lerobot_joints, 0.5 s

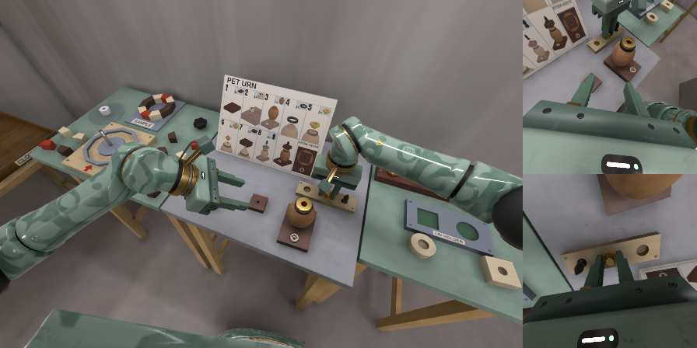R joints 70 24 -83 79 -142 98 -141, 514 -125 28, -1 0 -100, 24 97 0, 23. L joints 26 45 -36 126 -132 69 -41, 409 96 138, 26 -72 -64, -94 -34 0, 53. Torso joints 334. Base. Head 8 52. Camera 142 11 571, 60 9 -79, 14 -99 0
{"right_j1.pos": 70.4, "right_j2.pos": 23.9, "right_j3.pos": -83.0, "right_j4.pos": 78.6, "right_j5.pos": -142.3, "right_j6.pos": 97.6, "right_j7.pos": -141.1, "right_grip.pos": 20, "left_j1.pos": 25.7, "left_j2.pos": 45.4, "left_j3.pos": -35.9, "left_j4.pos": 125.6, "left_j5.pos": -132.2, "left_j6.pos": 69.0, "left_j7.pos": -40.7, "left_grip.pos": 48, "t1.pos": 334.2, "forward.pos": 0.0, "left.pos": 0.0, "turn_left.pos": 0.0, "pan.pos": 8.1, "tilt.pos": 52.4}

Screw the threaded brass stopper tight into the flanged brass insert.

{"right_j1.pos": 73.0, "right_j2.pos": 24.9, "right_j3.pos": -83.4, "right_j4.pos": 81.4, "right_j5.pos": -141.3, "right_j6.pos": 100.1, "right_j7.pos": -141.1, "right_grip.pos": 0, "left_j1.pos": 25.6, "left_j2.pos": 45.4, "left_j3.pos": -35.9, "left_j4.pos": 125.6, "left_j5.pos": -132.2, "left_j6.pos": 68.9, "left_j7.pos": -40.7, "left_grip.pos": 48, "t1.pos": 334.2, "forward.pos": 0.0, "left.pos": -0.1, "turn_left.pos": 0.0, "pan.pos": 8.1, "tilt.pos": 52.4}
